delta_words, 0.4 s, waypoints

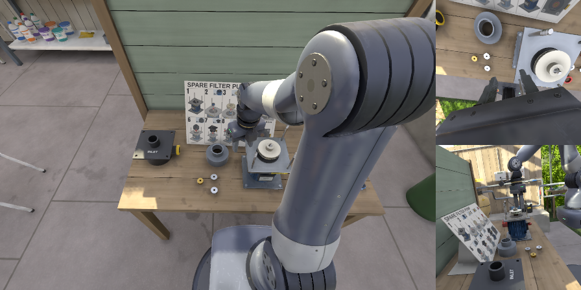R 88 568 408, -2 100 -1, 92 2 40, 50. Base. Camera 799, 0 81 59, 100 0 0

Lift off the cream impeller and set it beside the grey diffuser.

R right 88 up 53 away 18 cw 20 tipright 1 B500500500
